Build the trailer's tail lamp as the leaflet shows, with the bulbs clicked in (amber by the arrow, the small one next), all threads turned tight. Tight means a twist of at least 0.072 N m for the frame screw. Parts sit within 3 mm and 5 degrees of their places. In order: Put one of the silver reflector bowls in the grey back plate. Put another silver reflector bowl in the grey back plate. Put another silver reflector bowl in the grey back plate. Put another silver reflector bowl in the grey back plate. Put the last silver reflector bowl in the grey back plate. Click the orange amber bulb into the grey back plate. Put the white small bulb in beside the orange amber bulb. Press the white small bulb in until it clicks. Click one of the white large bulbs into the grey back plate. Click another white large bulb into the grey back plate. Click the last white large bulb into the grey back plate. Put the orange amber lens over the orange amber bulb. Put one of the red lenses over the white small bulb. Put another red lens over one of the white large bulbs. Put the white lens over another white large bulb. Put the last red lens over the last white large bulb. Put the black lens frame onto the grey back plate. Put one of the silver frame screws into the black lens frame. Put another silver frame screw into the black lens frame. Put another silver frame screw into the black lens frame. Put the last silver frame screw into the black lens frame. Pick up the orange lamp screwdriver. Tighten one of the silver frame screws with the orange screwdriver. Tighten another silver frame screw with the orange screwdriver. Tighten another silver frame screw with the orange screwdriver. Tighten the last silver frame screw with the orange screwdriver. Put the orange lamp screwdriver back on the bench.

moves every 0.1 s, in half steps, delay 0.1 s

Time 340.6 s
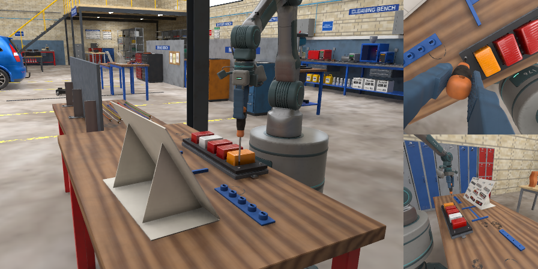C515 R531564526499600500531500595031e579455595

R500498502500494500500
hold
hold
hold
R500500502
R500504502500498500500
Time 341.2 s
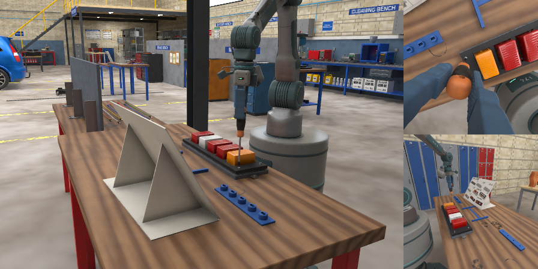C515 R530564526498600500523500597031e579455595

R501508504
R503508504500504500500
R507506503498524500500
R511502502498548500500
R514500499500582500500
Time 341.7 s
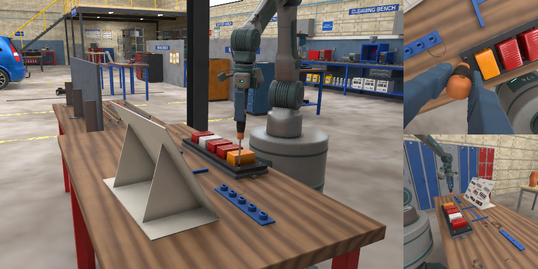C515 R531566526498600500529500596031e579455594

R516500497500604498500
R513498495500596498500
R511498496498574498500
R507498497500548500500
R504498497500530498500
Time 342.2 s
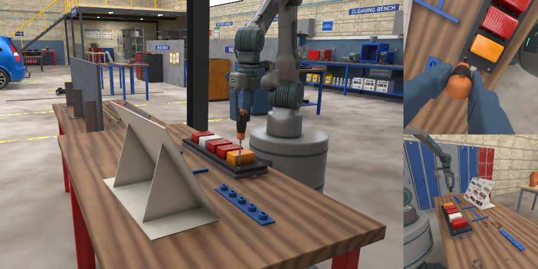C515 R534566525498600501585501553031e579455594

R502498500500522498500
R502498500498522498500
R504498499498520500500
R504498497500520500500
R504498497500520500500
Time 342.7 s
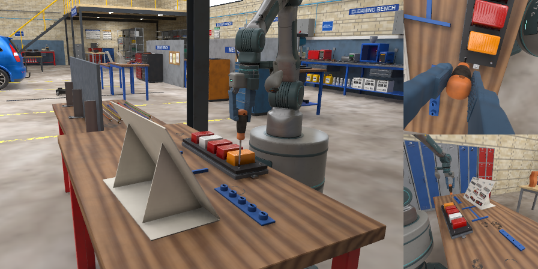C515 R534566524499600501595501533031e579455593

R502498498498520498500
R502498500498520498500
R502498500498520498500
R502498498498520500500
R504498497498524500500
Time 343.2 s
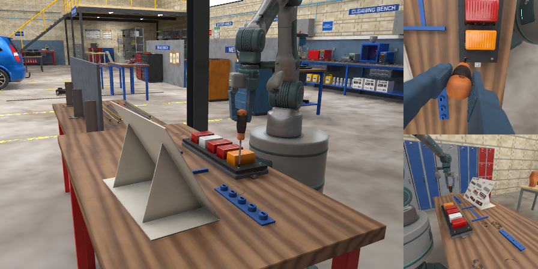C515 R534566523499600502599501514031e578456592

R501498496498536500500
R501498494498550500500
R501498494498558500500
R499498494498560500500
R499498494498560500500
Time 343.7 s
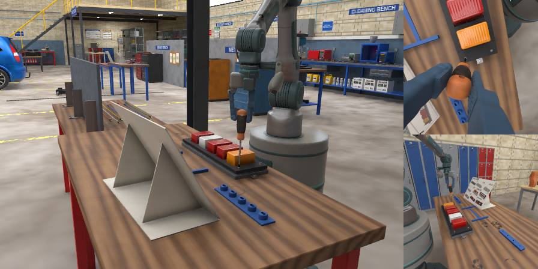C515 R535566521500600502597501477031e578456591

R497498494498558500500
R497498496498544500500
R498498498498530500500
R500496502500500500500
hold
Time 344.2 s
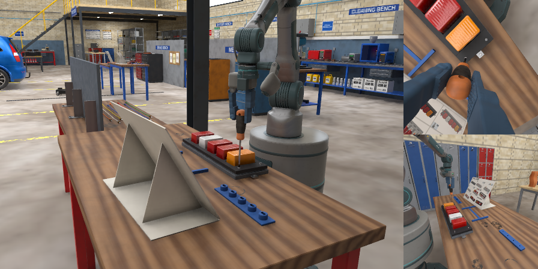C515 R534566520501600502583500444031e577456589

hold
hold
R501498504
hold
R501498504500506500500
R501498504500518500500
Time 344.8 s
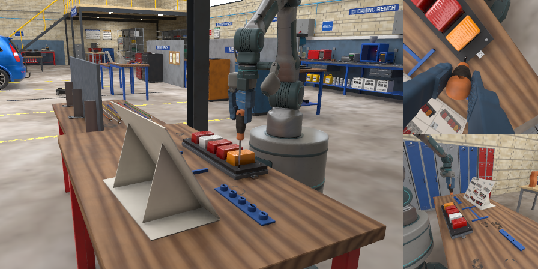C515 R534566520501600502585500447031e577456590

R501500504500526500500
R500500502502530500500
R500498502500494500500
hold
hold
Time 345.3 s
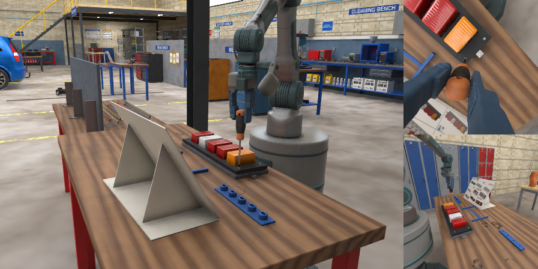C515 R534566520502600502582500443032e577456589

hold
hold
R500478502498484500500
R500460502498464500500
R505452507498434500500
R511462512498408500500
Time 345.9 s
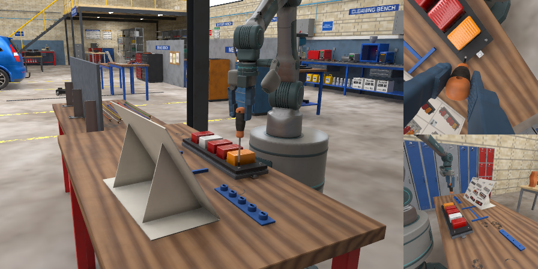C515 R534562520501600501591500458032e579456592

R516474517498394498500
R519484523498392498500
R519490525500392500500
R519492525500392500500
R521494522500392500500
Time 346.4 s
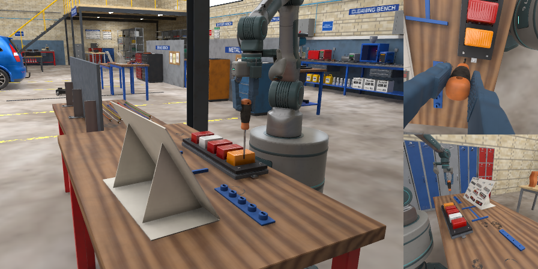C515 R537557524501600500593499538032e582454598

R521496522498392500500
R521498524498394500500
R519498525500394502500
R519498525500392502500
R521498524500392502500
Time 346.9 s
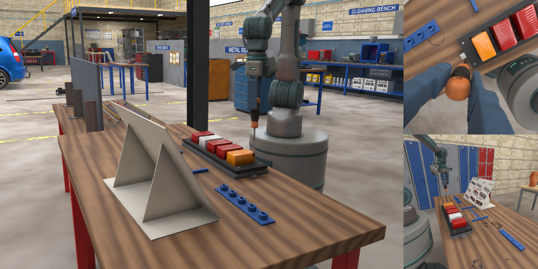C515 R542557529501600500524500597032e586454604

R524504528500392502500
R521508526498396502500
R516518519498418502500
R506522509500444500500
R502518502500470500500
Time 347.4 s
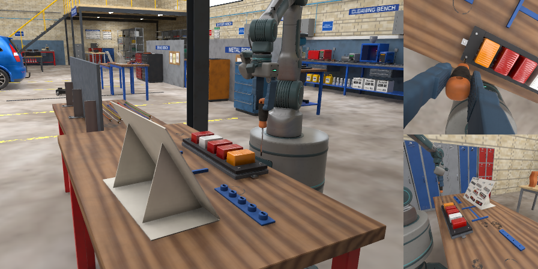C515 R547560535499600499436501577032e589454609

R500506500500488500500
hold
hold
hold
R498504498
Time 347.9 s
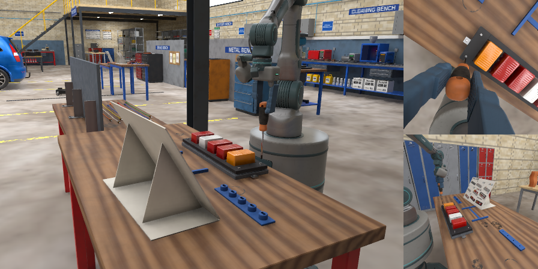C515 R547562535500600499429500571032e589454609

R495510495
R497512494
R500510498
R503508504
R503508506498502500500
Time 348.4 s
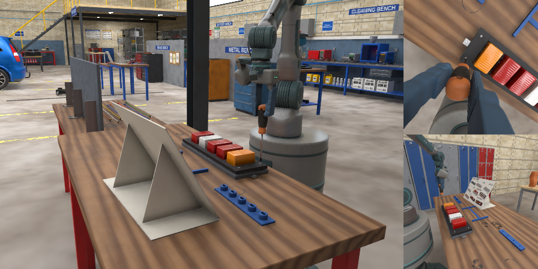C515 R546564534500600499430500571032e587454606

R503506507500522500500
R506502511500548500500
R511500514500584498500
R515500515500610498500
R518500511500622498500
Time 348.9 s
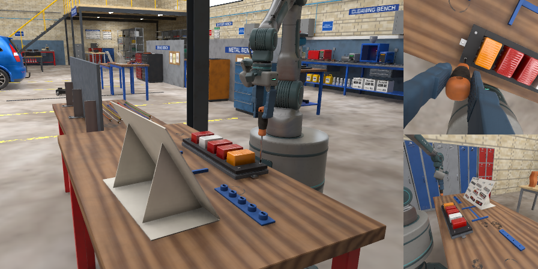C515 R547566535499600499455501589032e588454608

R522500506500624498500
R521500502500626498500
R522500498500628498500
R521500494500628498500
R518500488498626498500
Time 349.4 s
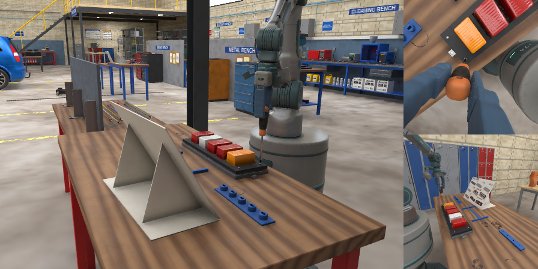C515 R552566536498600500559501581032e589454610

R515500485498626498500
R511500482498626498500
R506500478496626499500
R500500480496626499500
R494500481496626501500
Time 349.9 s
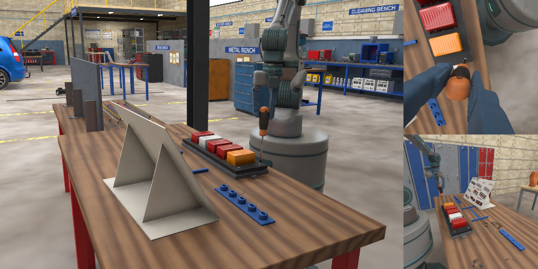C515 R555566532499600503599501484032e587454606

R491500483498626500500
R485500487498628500500
R482500491498628500500
R481502496498626500500
R482502499498626502500
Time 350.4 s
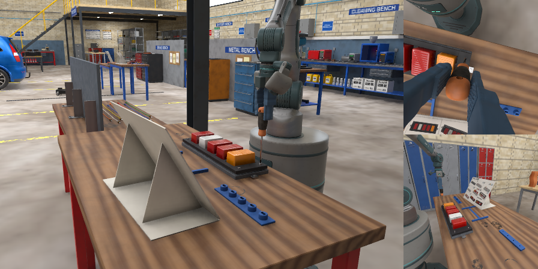C515 R552566528502600502529501404032e585454601

R481502506500626502500
R480502510500628502500
R482502514500628500500
R485502517502626500500
R490502520502626500500
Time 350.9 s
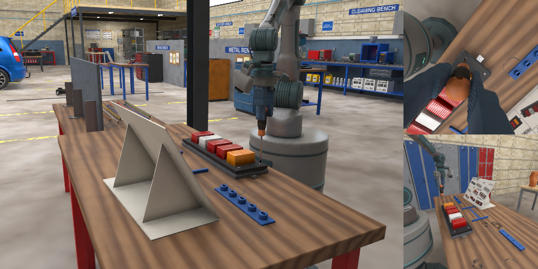C515 R547566529502600499420501440032e585454602

R492502522502622500500
R498502521502600500500
R501502516502572500500
R502502510502540500500
hold
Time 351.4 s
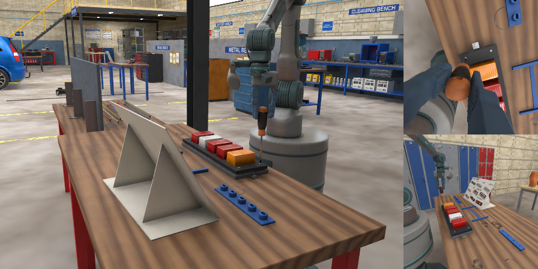C515 R546566532501600498401501517032e586454604

R501502504502502500500
hold
hold
R500494500
R499488496502496500500
R499486494502484500500
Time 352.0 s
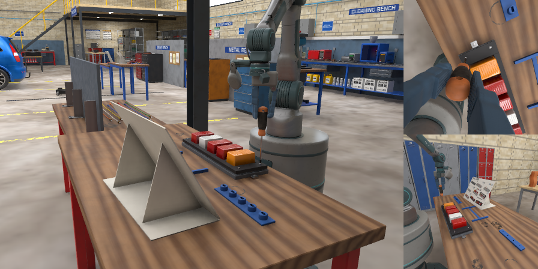C515 R546566532501600498403501524032e586454605

R501488494500464500500
R504492491498430500500
R508494486498398500500
R511498486500380500500
R514498487500378500500
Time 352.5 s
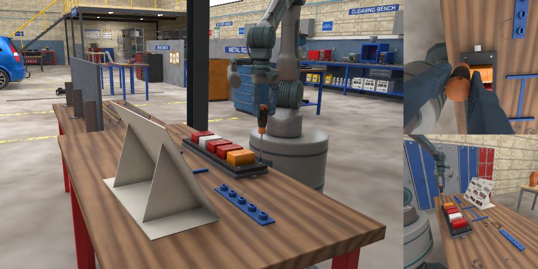C515 R546564529502600499405501468032e585454602

R517498491500378500500
R519496494498378500500
R520496500498378500500
R521498504500378500500
R520498506500376500500
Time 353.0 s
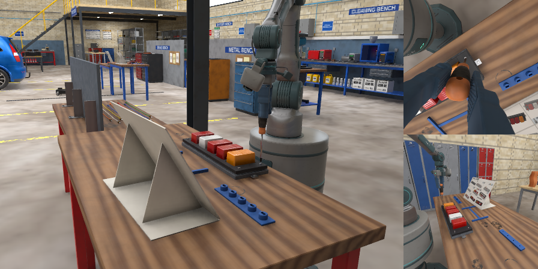C515 R551564527501600501483501402032e586454602

R518498511500376500500
R517496515500378498500
R514496518502378500500
R510496520502376500500
R506498521500376500500
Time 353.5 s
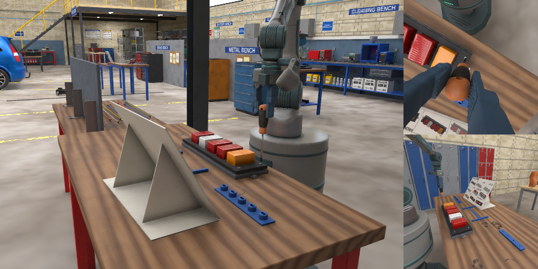C515 R554564529500600501572501430032e587454605

R500498522500378500500
R496498523500378500500
R492498520502376502500
R489498518502376502500
R487496515502376502500
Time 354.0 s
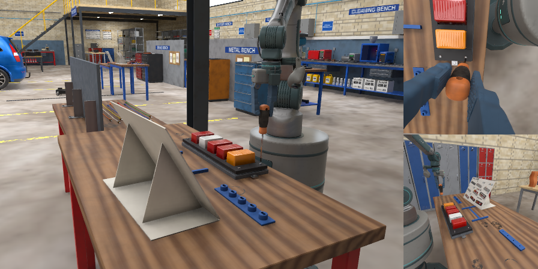C515 R554564534499600501591501541032e589454610

R486496513500380500500
R485498509500394502500
R487498505500414502500
R490498502500440502500
R494496501500462500500
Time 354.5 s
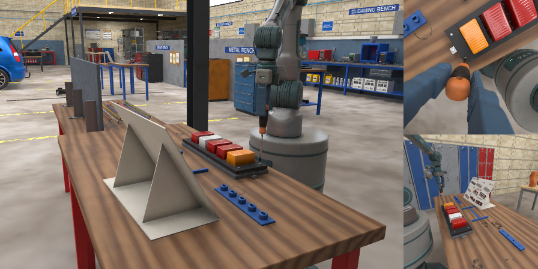C515 R550564536499600500529501596032e589454610

R498498502500482500500
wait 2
R502496502
hold
R502498502
R504502501498498500500
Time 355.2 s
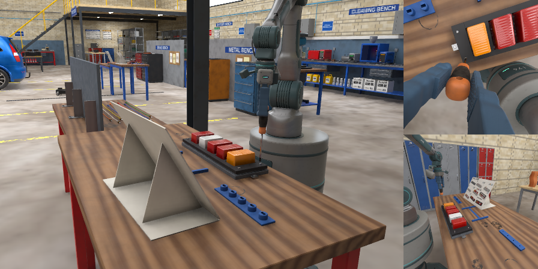C515 R550564536499600500512500599032e589454610

R504506501
R504508501
R505506503500514500500
R507504505500536500500
R511502504500566498500
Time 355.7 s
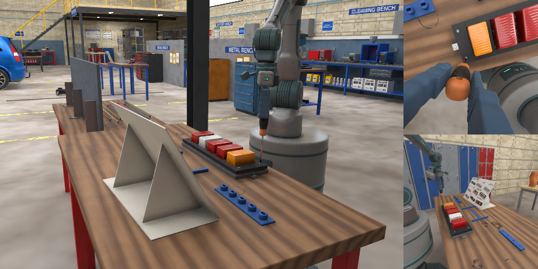C515 R550566536499600499518501598032e589454610

R516500501500596498500
R518500497500616498500
R517500493500624498500
R514500489500626498500
R511500486498626498500
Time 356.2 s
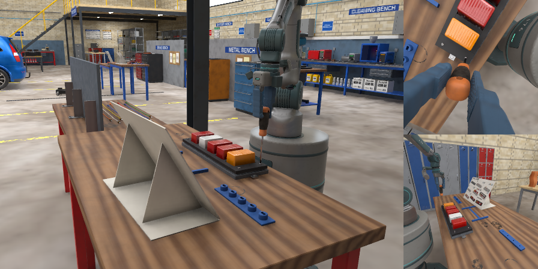C515 R554566535498600500588502547032e589454609

R507500484498626498500
R505500483498626498500
R501500484498626500500
R497500484498626500500
R491500485498626500500
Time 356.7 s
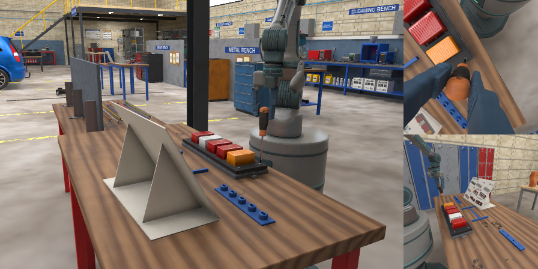C515 R555566531499600502588502452032e587454605

R488500488498626500500
R484500491498626500500
R481500496498628500500
R480500500500628500500
R480500504500626500500
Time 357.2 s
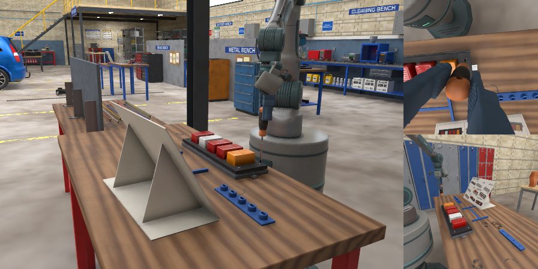C515 R551566527501600501485501401032e585454601

R481500510500626500500
R482500514502626500500
R485500517502626500500
R490500520502626500500
R494500520502612500500
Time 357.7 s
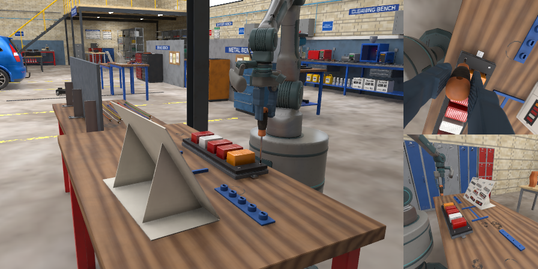C515 R547566529501600500409501459032e585454601

R497500517502588498500
R498496511502556498500
R501490506502526500500
R502484502502498500500
R502484498500476500500
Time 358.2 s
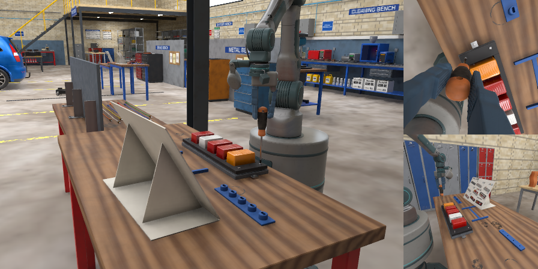C515 R546565532501600500403501524032e586454603

R503490493500448500500
R506494489500412500500
R510496486500388500500
R511498486500378500500
R516498489500378500500
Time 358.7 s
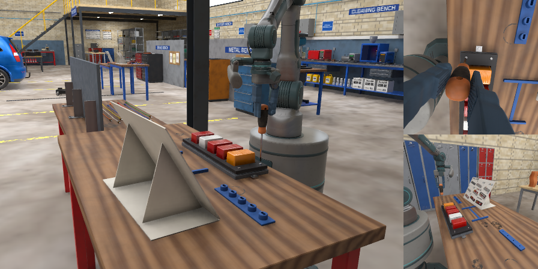C515 R546564529501600501405502468032e585454602

R519498492500378500500
R520496498498378498500
R521496502500378498500
R520496506500378500500
R518498509500376500500
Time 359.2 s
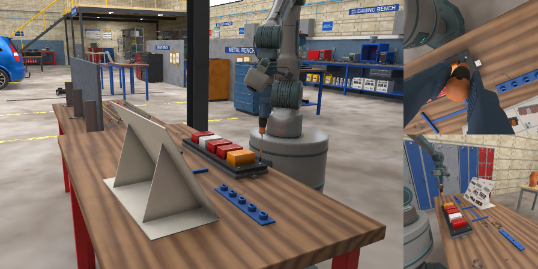C515 R551564527500600502493502400032e586454602

R517498513500376500500
R515498515500376500500
R512498520500378500500
R506496521502378500500
R502496522502378500500
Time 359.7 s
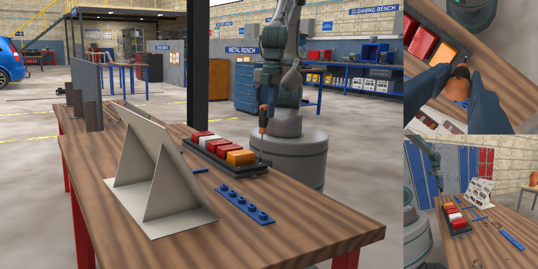C515 R555564530499600500579501439032e588454606

R498496521502376500500
R496498521500376500500
R492498520500376502500
R487498517500378502500
R484498513502378502500
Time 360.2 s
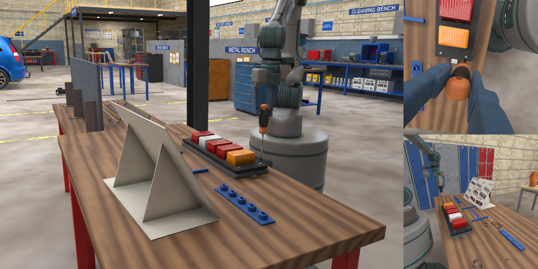C515 R554564535499600499586501551032e590454611

R483498509502386502500
R487496507500402502500
R491496504500426500500
R494496503500452500500
R496498501500474502500
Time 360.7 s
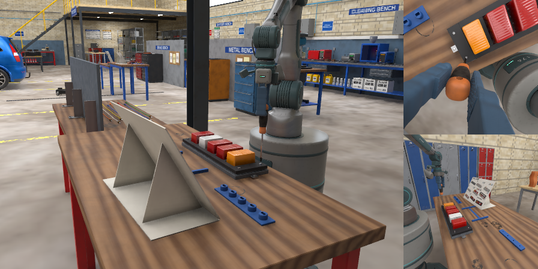C515 R550564536500600499524501597032e589454610

R498498502500488502500
hold
hold
hold
R500502502498500498500
R500506502
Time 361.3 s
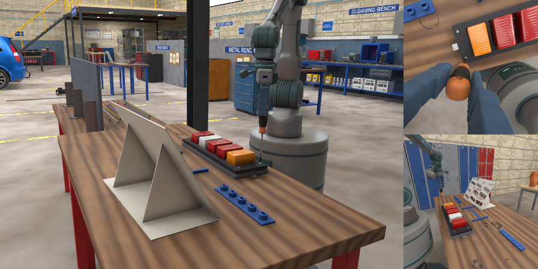C515 R549564536500600499512501599032e589454610

R500508502
R500508502500504500500
R505506505500522500500
R511502506500548500500
R517500503498582500500
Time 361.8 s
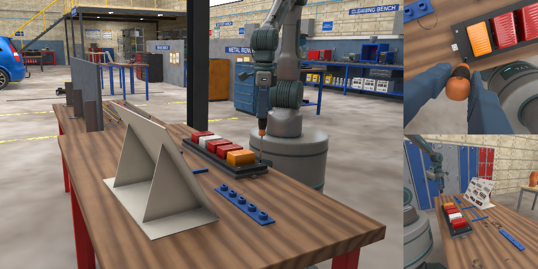C515 R549566537500600499517501598032e589454609

R520500498500610500500
R521500492500624498500
R518500488500626498500
R515500485498626498500
R511500484498626498500
